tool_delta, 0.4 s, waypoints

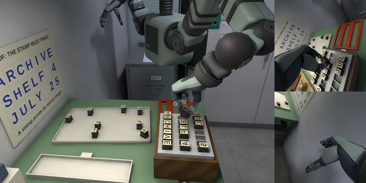R -136 175 1068, 0 100 0, -93 0 -36, 81, tips 13 -10 103, 18 89 104, 3 90 105, -11 90 102. L 112 299 451, 0 100 -1, 80 0 -60, 7, tips 13 -25 104, 13 -51 105, 6 -38 53, -9 -36 47. Base. Camera 425, -2 47 88, 100 5 0

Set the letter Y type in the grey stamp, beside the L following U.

R499499500500500500500 L491544500500500449493t500489496i502511496m500500500r500500500 B499500500
